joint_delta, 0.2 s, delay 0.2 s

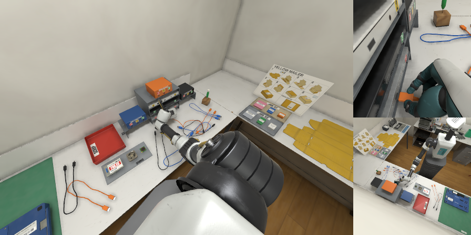R joints 19 19 57 -29 -56 132, 523 -530 56, 61 -14 -78, -31 -95 -7, 3, tips 12 34 124, 16 58 126, 6 45 63, -10 43 56, -22 42 51. Torso joints 448. Base. Head -50 48. Camera 41 -65 748, 43 -51 -75, -77 -64 0

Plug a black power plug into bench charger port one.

R544473422416500611497t509540479i511455469m500500500r500501499l500500499 B500500500 E501500
